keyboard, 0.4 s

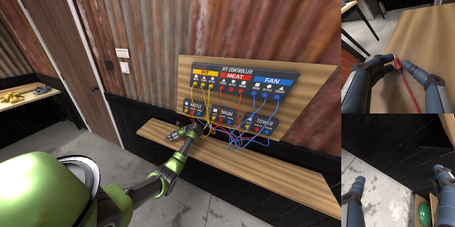R 378 778 110, 61 47 64, 67 -74 -9, 126, tips 0 -75 146, 12 74 147, -12 74 147. L -13 636 615, -86 51 3, 22 32 92, 15, tips 0 17 146, 12 -16 147, -12 -15 146. Base. Head 27 34. Camera 1515, 0 57 82, 100 0 0

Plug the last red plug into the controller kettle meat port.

L> s2 x12 thumb 0 -7 0 index 0 7 0 middle 0 6 0
